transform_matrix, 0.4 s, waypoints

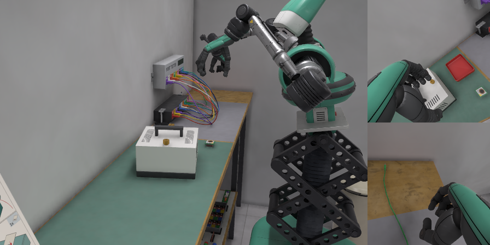R 510 -391 173, 31 -13 -94, -56 -83 -7, 8, tips 17 31 107, 18 63 108, 7 44 74, -10 40 66, -21 39 60. L 373 331 308, 0 0 -100, -100 0 0, 61, tips 15 -9 125, 21 -85 126, 4 -85 125, -12 -86 122, -27 -87 110. Base. Camera 125 1615 538, 26 -92 -30, -96 -27 1
right matrix: 0.773 -0.555 0.307 0.510 -0.545 -0.829 -0.127 -0.391 0.325 -0.069 -0.943 0.173; gripper: 0.008; thumb: 0.017 0.031 0.107; index: 0.018 0.063 0.108; middle: 0.007 0.044 0.074; ring: -0.010 0.040 0.066; little: -0.021 0.039 0.060
left matrix: -0.001 -1.000 -0.001 0.373 -1.000 0.001 0.000 0.331 0.000 0.001 -1.000 0.308; gripper: 0.061; thumb: 0.015 -0.009 0.125; index: 0.021 -0.085 0.126; middle: 0.004 -0.085 0.125; ring: -0.012 -0.086 0.122; little: -0.027 -0.087 0.110
base: 0.000 0.000 0.000

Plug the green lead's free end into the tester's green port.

right matrix: 0.739 -0.600 0.307 0.508 -0.588 -0.796 -0.142 -0.410 0.330 -0.076 -0.941 0.166; gripper: 0.007; index: 0.018 0.062 0.108; middle: 0.007 0.044 0.073; ring: -0.010 0.041 0.066
left matrix: -0.001 -1.000 0.000 0.373 -1.000 0.001 0.000 0.332 0.000 0.000 -1.000 0.308; index: 0.021 -0.084 0.126; middle: 0.004 -0.084 0.125; little: -0.027 -0.087 0.109
